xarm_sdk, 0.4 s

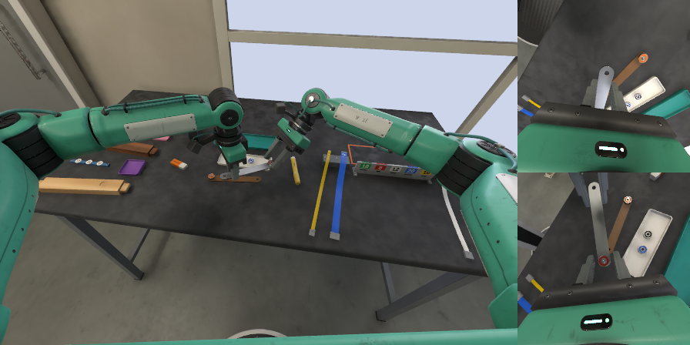R 632 -58 84, -28 59 -76, 90 43 0, 36. L 578 59 92, 0 0 -100, 91 42 0, 24. Camera 136 -3 564, 68 -2 -73, -3 -100 0
right.set_servo_cartesian([632.0, -57.7, 84.1, 179.8, -40.7, 115.4])
right.set_gripper_position(276)
left.set_servo_cartesian([577.9, 59.0, 92.2, 179.9, 0.1, 114.5])
left.set_gripper_position(187)

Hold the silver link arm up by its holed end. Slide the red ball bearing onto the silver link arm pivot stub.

right.set_servo_cartesian([639.1, -73.0, 99.2, 179.8, -40.7, 115.4])
left.set_servo_cartesian([577.8, 59.3, 92.7, 179.9, 0.3, 114.5])
left.set_gripper_position(1)
